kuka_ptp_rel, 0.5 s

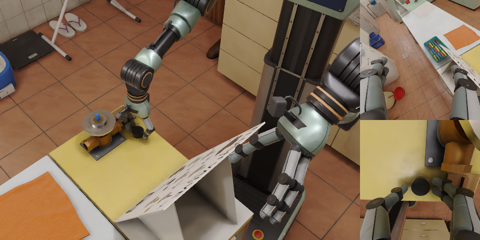R joints -14 13 92 12 -74 96, 344 -320 22, 6 -2 -100, -9 -100 1, 50, tips 0 -34 146, 12 33 147, -12 33 146. L joints 26 -7 123 10 -102 49, 591 153 485, 70 -28 -66, -60 -72 -34, 126, tips 0 75 145, 12 -74 147, -12 -74 147. Torso joints 931. Base. Camera 938 245 1036, -53 -36 -77, -57 82 1

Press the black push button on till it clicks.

R: PTP_REL {A1 2.22, A2 0.16, A3 -2.56, A4 1.36, A5 -2.58, A6 -0.87}
R: GRIP(50.2)
